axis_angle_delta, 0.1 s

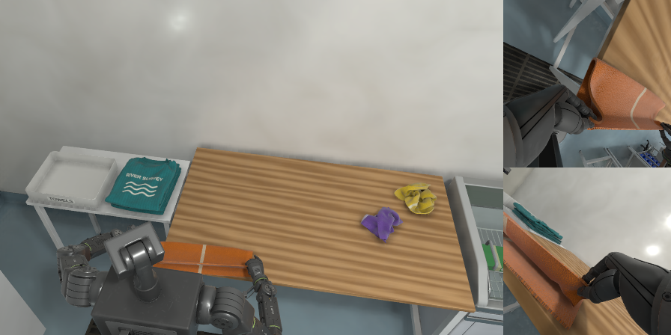R 495 -223 47, 55 32 -77, 72 29 63, 0, tips 13 33 105, 19 44 106, 2 37 105, -10 38 102, -23 73 92. L 472 178 44, -23 -97 -7, -30 0 96, 0, tips 10 -36 104, 18 -40 105, 4 -44 106, -11 -38 102, -24 -40 92. Base. Camera -454 -319 1651, 69 7 -72, 14 -99 3

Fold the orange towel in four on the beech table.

right position: 0.1 -0.1 -1.2; rotation: 0.30 -0.95 0.00 2.0; thumb: 0.4 3.2 -1.8; index: -0.4 -2.1 -1.0; middle: 0.2 -0.7 -0.4; ring: 0.0 0.0 0.0; little: 0.0 0.0 0.0
left position: 0.1 0.2 -1.0; rotation: 0.03 0.87 0.48 2.1; thumb: 0.7 -3.1 -1.9; index: -0.3 1.8 -0.9; middle: 0.0 1.1 -0.6; ring: 0.0 -0.1 0.0; little: 0.0 -0.1 0.0
base: 0.0 0.0 0.0
